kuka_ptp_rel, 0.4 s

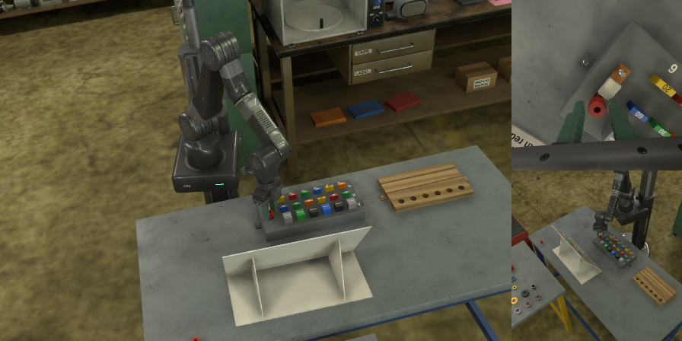R joints -42 37 92 0 51 165, 451 263 86, 0 0 -100, -83 55 0, 30. Torso joints 501. Base. Camera 1804 365 1406, -76 -7 -64, -2 100 -9

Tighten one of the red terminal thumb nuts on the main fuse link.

PTP_REL {A1 -0.10, A2 0.14, A3 0.13, A4 -0.06, A5 -0.20, A6 -29.15}
